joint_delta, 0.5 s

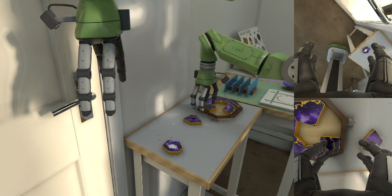R joints 32 6 30 68 132 131 39, 461 -442 50, 0 -1 -100, 48 87 -1, 73, tips 19 -44 146, 18 44 147, -18 44 147, -18 -44 146. L joints -14 44 49 17 124 143 -118, 646 51 292, 0 0 -100, 24 -97 0, 126, tips 18 74 147, 18 -74 147, -18 -74 147, -18 74 147. Torso joints 761. Base. Camera 481 375 432, 25 -88 -41, -97 -26 -2

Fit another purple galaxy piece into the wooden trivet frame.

R397526455502520477689499t500501500i500500500m500500500 L500499502500499501500500 B500500500
